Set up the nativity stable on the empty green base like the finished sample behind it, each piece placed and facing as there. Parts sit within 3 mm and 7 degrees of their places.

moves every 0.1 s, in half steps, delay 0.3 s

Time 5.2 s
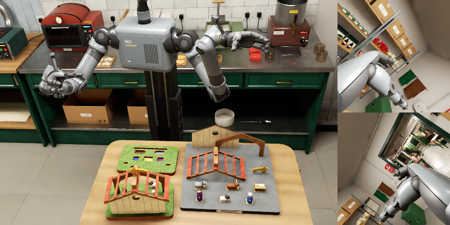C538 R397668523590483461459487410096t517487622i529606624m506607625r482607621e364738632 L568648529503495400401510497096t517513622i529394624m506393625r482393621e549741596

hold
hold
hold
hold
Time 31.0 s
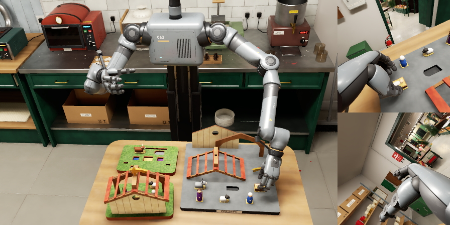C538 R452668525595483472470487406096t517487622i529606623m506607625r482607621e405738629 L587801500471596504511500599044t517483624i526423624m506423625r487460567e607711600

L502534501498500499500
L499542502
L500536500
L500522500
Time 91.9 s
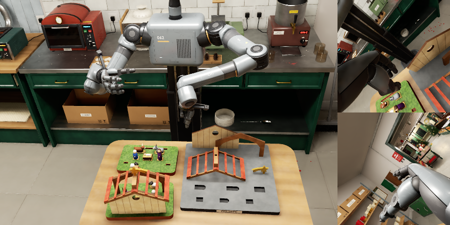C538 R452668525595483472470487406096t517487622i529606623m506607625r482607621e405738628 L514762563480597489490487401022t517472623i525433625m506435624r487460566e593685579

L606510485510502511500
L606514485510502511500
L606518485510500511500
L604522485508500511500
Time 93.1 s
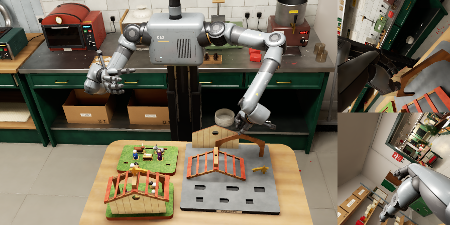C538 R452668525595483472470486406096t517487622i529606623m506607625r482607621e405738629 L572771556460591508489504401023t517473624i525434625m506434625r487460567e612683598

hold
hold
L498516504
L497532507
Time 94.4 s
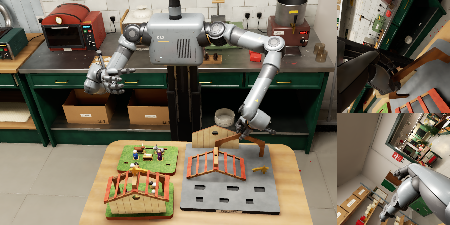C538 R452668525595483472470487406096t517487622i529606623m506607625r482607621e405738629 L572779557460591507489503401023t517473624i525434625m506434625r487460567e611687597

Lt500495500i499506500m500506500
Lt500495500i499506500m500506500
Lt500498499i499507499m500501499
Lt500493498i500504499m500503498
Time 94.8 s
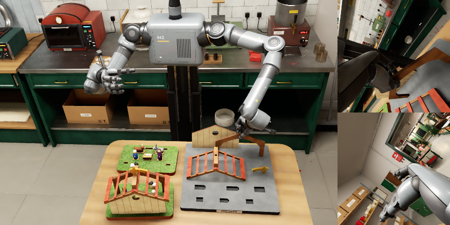C538 R452668525595483472470487406096t517487622i529606623m506607625r482607621e405738629 L572779557460592507489503401010t517467624i525440625m506440625r487460567e612687597

Lt502482493i499507496m500508495r500500497
Lt503472488i499512494m500512494
L500498500t504471487i499514494m500513494r500500497
L500488500r500500497
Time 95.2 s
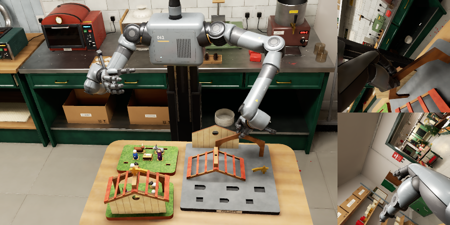C538 R452668525595483472470486406096t517487622i529606623m506607625r482607621e405738629 L572779557460592507489503401005t517466624i524445625m506443625r487460567e612687597

L500476500i499514494m500513493r500500497
L502470501r500500497
L500470500r500500497
L499480502
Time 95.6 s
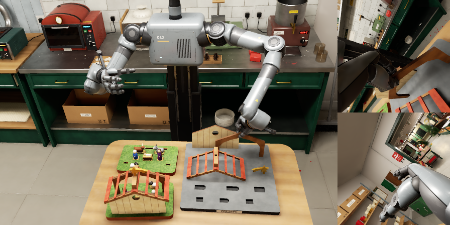C538 R452668525595483472470487406096t517487622i529606623m506607625r482607621e405738629 L572778557460591507489503401002t516463623i524444625m506444624r487460563e612687597

L500492500m500513494r500499497
hold
hold
L496484500r500499499
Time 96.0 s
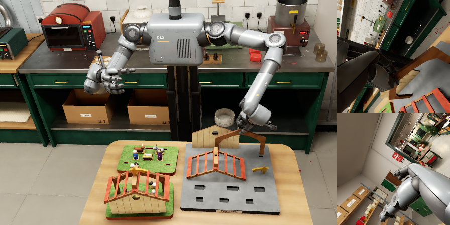C538 R452668525595483472470486406096t517487622i529606623m506607625r482607621e405738629 L572773557460592507489503401002t516463623i524444625m506444624r487459560e613684599

L488466501
L465450499
L440442496e492478489
L421444494
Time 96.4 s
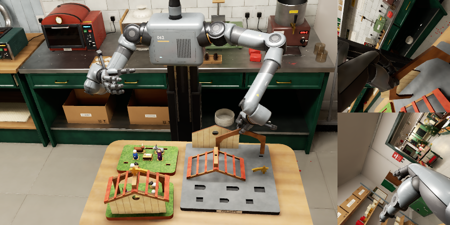C538 R452668525595483472470487406096t517487622i529606623m506607625r482607621e405738629 L572772557460591507489503401002t516463623i524444625m506444625r487458557e613684599

L410450494502502501500
L404456493
L401460494
L401466494e464502459
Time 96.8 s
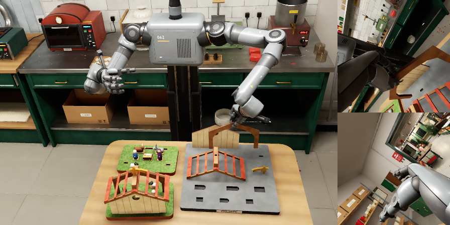C538 R452668525595483472470486406096t517487622i529606623m506607625r482607621e405738629 L558759556460592507489503401002t517463623i524444625m506444625r487458557e610680596

L401470496e459500456
L397474494502502501500e449506452
L396480491e443510451
L396486491
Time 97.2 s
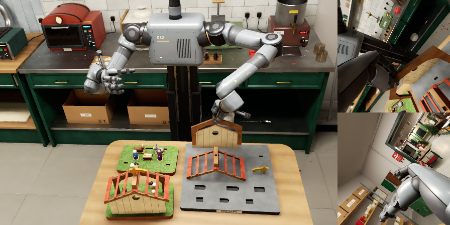C538 R452668525595483472470487406096t517487622i529606623m506607625r482607621e405738629 L540752555460591508488504401002t516463623i524444625m506444625r487458557e605680590

L395490493
L397496494499502502500
L397502494e423516462
L397510494e417514466
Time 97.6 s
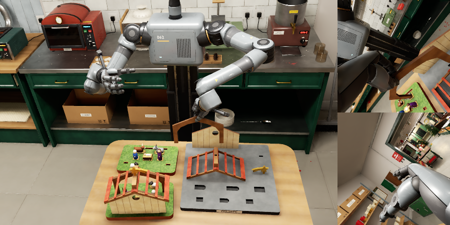C538 R452668525595483472470487406096t517487622i529606623m506607625r482607621e405738629 L514747553460591509487505401002t516463623i524444625m506444625r487458557e590683578

L397514494e412516470
L399522495e413518477
L400526493499502502500e408520484
L405530491e405524491
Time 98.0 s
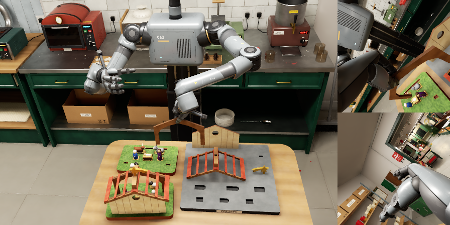C538 R452668525595483472470487406096t517487622i529606623m506607625r482607621e405737629 L492748552460591510486505401002t517463623i524444625m506444625r487458557e572687570

L411536492e406524498
L418544495e407526505
L427550495
L443558495
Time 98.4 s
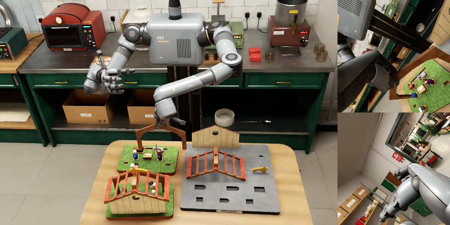C538 R452668525595483472470487406096t517487622i529606623m506607625r482607621e405738628 L471754550460591511485505401002t517463623i524444625m506444625r487458557e551691568

L458564496
L478558496
L492544498
L500524500t505473488i499515494r500499499
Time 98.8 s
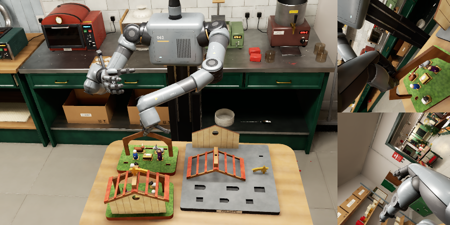C538 R452668525595483472470487406096t517487622i529606623m506607625r482607621e405738629 L456765550460591511485506401002t517463623i524444625m506444625r487458557e533699572

hold
hold
hold
L500506500500502500500
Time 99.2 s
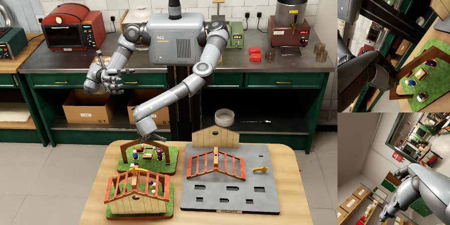C538 R452668525595483472470487406096t517487622i529606623m506607625r482607621e405738629 L454773550460591511485505401002t517463623i524444625m506444625r486457556e529702574

L500514500500504500500
L500514500500504500500
L500512500
L502510501
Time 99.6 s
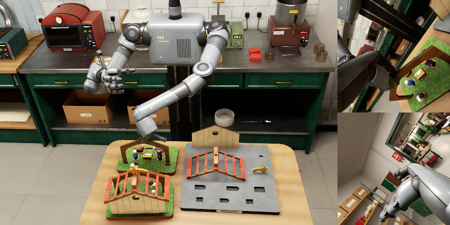C538 R452668525595483472470487406096t517487622i529606623m506607625r482607621e405738629 L454774550460591511484505401002t517463623i524444625m506445624r486457556e527702575

L501510503
hold
hold
hold
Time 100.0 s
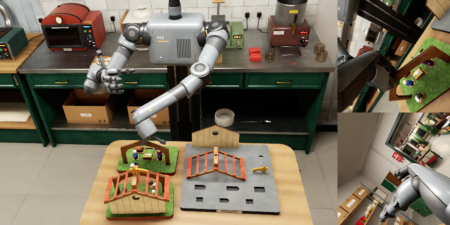C538 R452668525595483472470486406096t517487622i529606623m506607625r482607621e405738629 L454776550460591512483505402002t517463623i524444625m506445624r486457556e526703576

L499500497
L500492500e501490494
L501496503500502500500
L502502501500504500500
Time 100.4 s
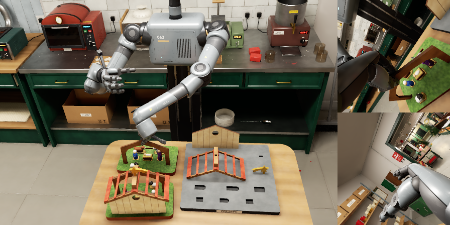C538 R452668525595483472470486406096t517487622i529606623m506607625r482607621e405738629 L454776550460591511483505402002t517463623i524444625m506445624r486457556e526703576

L502508501
L499508502
L499508502
hold
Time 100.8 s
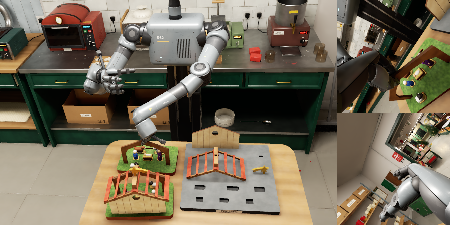C538 R452668525595483472470487406096t517487622i529606623m506607625r482607621e405738629 L454776550460591512482505402002t517463623i524444625m506445624r486457556e525702576

hold
L498498499
L500492500
L500494500
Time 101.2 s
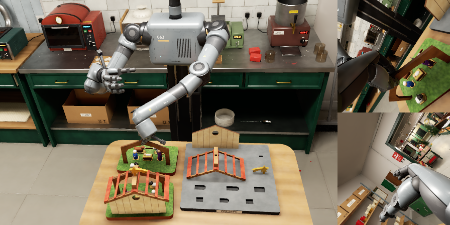C538 R452668525595483472470486406096t517487622i529606623m506607625r482607621e405738629 L454776550460591512481505402002t517463623i524444625m506445624r486457556e525703576

L502502501500502500500
L502508501
L499510502
L500508500
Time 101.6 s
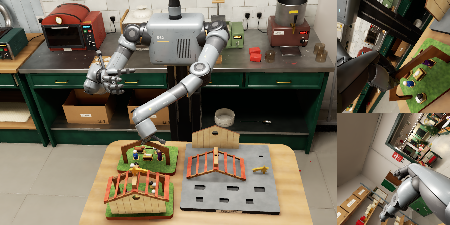C538 R452668525595483472470487406096t517487622i529606623m506607625r482607621e405738629 L454776550460591512481505402002t517463623i524444625m506445624r486457556e525702576

hold
hold
L500500500
L500492500
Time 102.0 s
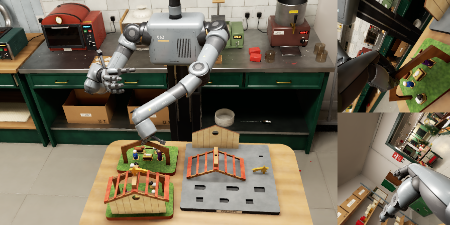C538 R452668525595483472470486406096t517487622i529606623m506607625r482607621e405738629 L454776550460591513480505402002t517463623i524444625m506445624r486457556e524703577

L498496499
L498502499
L499508502
L502508501
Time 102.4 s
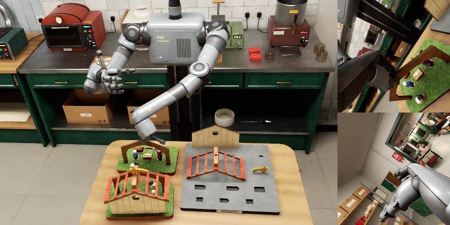C538 R452668525595483472470487406096t517487622i529606623m506607625r482607621e405738629 L454776550460591513480505402002t517463623i524444625m506445624r486457556e525702576

L500506500
hold
hold
hold
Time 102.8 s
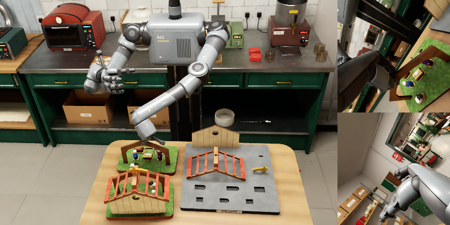C538 R452668525595483472470486406096t517487622i529606623m506607625r482607621e405738629 L454777550460591513480505402002t517463623i524444625m506445624r486457556e524703577

L500504500
L501510498
hold
L500504500
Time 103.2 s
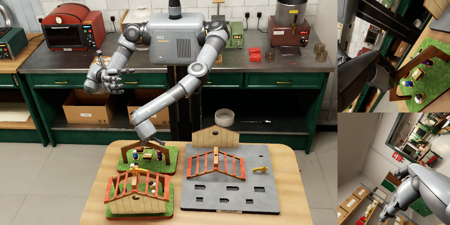C538 R452668525595483472470487406096t517487622i529606623m506607625r482607621e405738629 L454778550460591513480505402002t517463623i524444625m506445624r486457556e523703577

hold
L500500500
hold
hold
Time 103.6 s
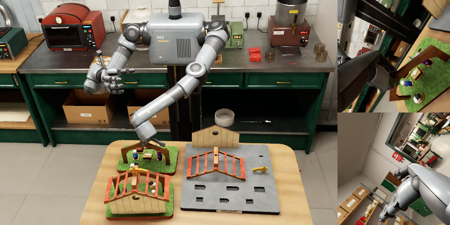C538 R452668525595483472470487406096t517487622i529606623m506607625r482607621e405738629 L454779550460591513480505402002t517463623i524444625m506445624r486457556e521704578

Lt503479492i499512495m500509496
Lt501493498i500504499m500503499
Lt500501500i500499500m500499500
Lt500501500i500499500m500499500
Lt500501500i500498500m500498500
Lt500502500i500498500m500498500
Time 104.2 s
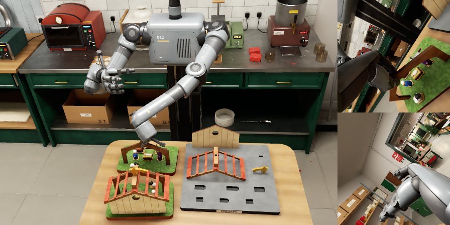C538 R452668525595483472470487406096t517487622i529606623m506607625r482607621e405738629 L454779550460591513480505402004t517464624i524443625m506444625r486457556e521704578

Lt500505500i501493500m500494500r500501502
Lt500508500i501492500m500492500r500502505
Lt500506500r500503506
Lr500502507
Lr500501505
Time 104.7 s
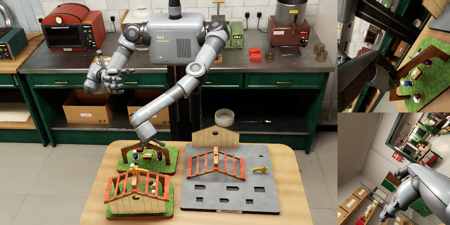C538 R452668525595483472470487406096t517487622i529606623m506607625r482607621e405738629 L454779550460591513480505402013t517468624i525438625m506439625r486457557e521704579

Lr500500504
L502498501
L511488501
L526478501
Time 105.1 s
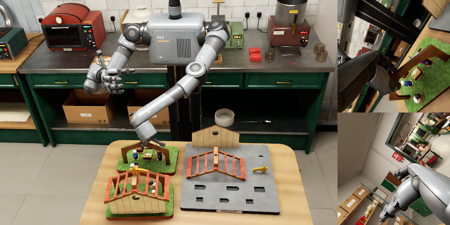C538 R452668525595483472470487406096t517487622i529606623m506607625r482607621e405738629 L454779550460591513480505402023t517473624i525433625m506434625r487460564e521704579

L557474500e593482462
L586476500502498501500e616478464
L605480502502496501500e625478472
L609484502
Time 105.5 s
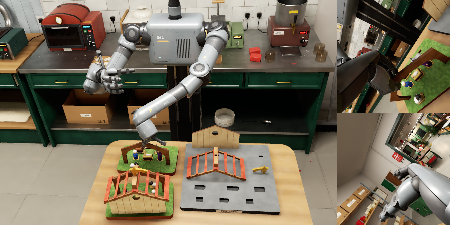C538 R452668525595483472470487406096t517487622i529606623m506607625r482607621e405738629 L456777550461591512480505402023t517473624i525433625m506434625r487460566e528703575

L608488504500498500500
L607490508501498498500
L606490514501498498500e601478516
L607490521500498500500e598472521
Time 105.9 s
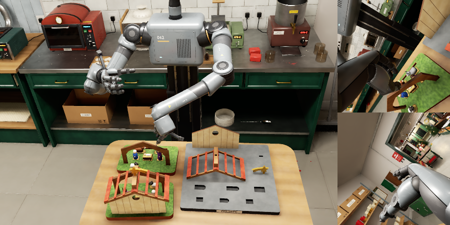C538 R452668525595483472470487406096t517487622i529606623m506607625r482607621e405738628 L479772549460591511483504402023t517473624i525433625m506434625r487460566e559698569

L606490529500496500500
L603492535
L600490540501498498500
L597490547500498500500e581466549
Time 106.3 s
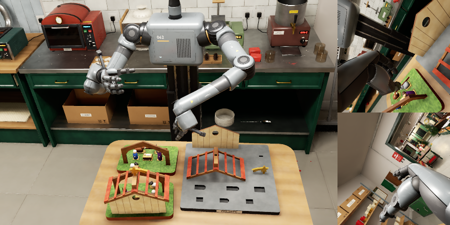C538 R452668525595483472470487406096t517487622i529606623m506607625r482607621e405738629 L499770552460591510484504401023t517473624i525433625m506434625r487460566e576694572

L591492551500498500500
L588494552
L585500550503498499500
L576506544503496499500
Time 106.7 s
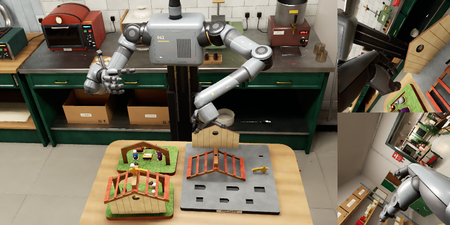C538 R452668525595483472470486406096t517487622i529606623m506607625r482607621e405738628 L521768560460591508487503401023t517473624i525433625m506434625r487460566e596688582

L555514532
L533520520500500500500
L514516509
hold
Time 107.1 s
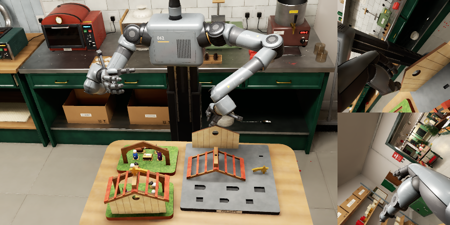C538 R452668525595483472470486406096t517487622i529606623m506607625r482607621e405738628 L541768572460591508489503401023t517473624i525433625m506434625r487460566e611682596

hold
L500500500
hold
L500510500
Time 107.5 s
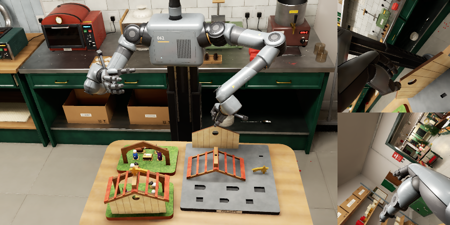C538 R452668525595483472470487406096t517487622i529606623m506607625r482607621e405738628 L544771573460591508489503401023t517473624i525433625m506434625r487460566e612682597

L498526499
L497538501
L497542501498498499500e492514489
L500532500
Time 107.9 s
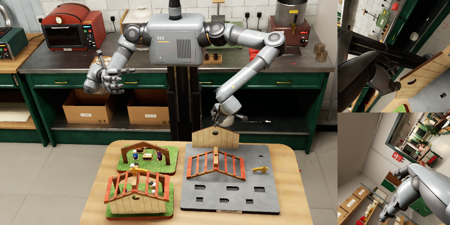C538 R452668525595483472470486406096t517487622i529606623m506607625r482607621e405738628 L544772573460591508489503401023t517473624i525433625m506434625r487460566e611683597

L500514500
hold
hold
Lt500495500i499507500m500506500
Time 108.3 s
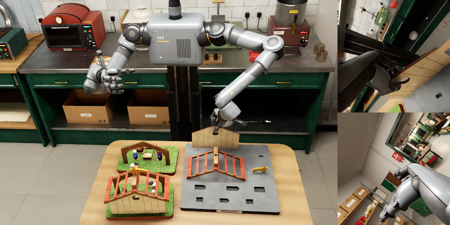C538 R452668525595483472470486406096t517487622i529606623m506607625r482607621e405738629 L544780573460591507490503401023t517473624i525433625m506434625r487460566e610686595

L500500500
Lt500495500i499508500m500506500
Lt500495500i499508499m500506499
Lt500495500i499508499m500506500
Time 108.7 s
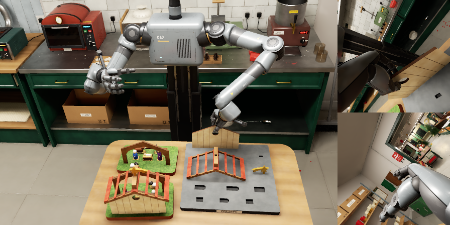C538 R452668525595483472470487406096t517487622i529606623m506607625r482607621e405738629 L544780573460591507490503401021t517472624i525435625m506435625r487460566e610686595

Lt500495500i499507499m500506500
Lt500500499i500501500m500505500
Lt501488496i500505497m500504497r500500499
Lt502477491i499510495m500508494r500500497
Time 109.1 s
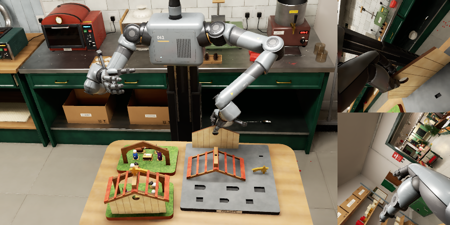C538 R452668525595483472470487406096t517487622i529606623m506607625r482607621e405738629 L544780573460591507490503401006t517466624i524444625m506443625r487460566e610686595

Lt504469487i499514494m500511493
L500492500t504471488r500500497
L500482500t504473488i499515494r500500497
L500472500m500513493
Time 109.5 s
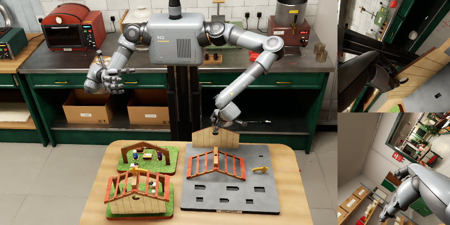C538 R452668525595483472470487406096t517487622i529606623m506607625r482607621e405738629 L544780573460591507490503401003t517465623i524446624m506445624r487460564e610686595

L499468502r500500497
L499472502
Li499516493r500499497
hold
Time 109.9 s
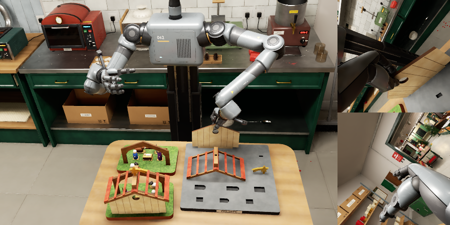C538 R452668525595483472470487406096t517487622i529606623m506607625r482607621e405738629 L544777573460591507490503401002t517464623i524445625m506445624r487460561e610685596

hold
L489488504r500499499
L473476510502502501500
L445474519
